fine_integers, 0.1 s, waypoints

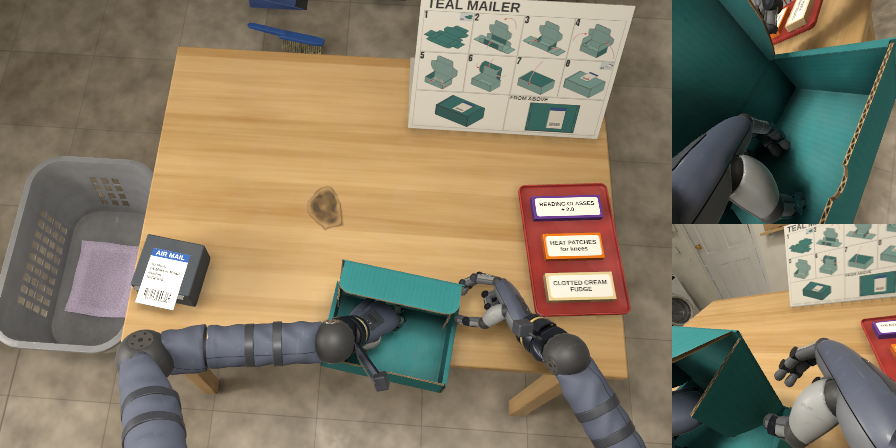R 488 -193 860, 7 76 -64, 100 -9 0, 40, tips 15 15 124, 25 69 124, 6 71 125, -10 40 59, -22 40 54. L 443 -47 757, 0 0 -100, -70 71 -1, 55, tips 15 -12 124, 24 -82 125, 6 -81 125, -10 -40 66, -22 -39 60. Base. Camera 95 11 2124, 39 3 -92, 5 -100 -1
48807,-19332,86034,-17899,-16355,-8338,3982,1491,1503,12354,2452,6913,12396,596,7058,12496,-986,3972,5933,-2158,3952,5353,44343,-4692,75704,-11917,29056,-81,5489,1506,-1183,12412,2363,-8216,12523,619,-8130,12494,-1034,-3979,6582,-2155,-3892,5967,0,0,0

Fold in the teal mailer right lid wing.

48132,-21770,86034,-17410,-16696,-8011,3685,1485,2086,12454,2344,7282,12492,596,7258,12496,-986,3972,6333,-2093,3895,5864,44360,-4440,73929,-12170,28909,-344,3988,1724,-1805,12431,2377,-8207,12536,628,-8194,12547,-1041,-3978,6579,-2131,-3893,5983,16,-3,9
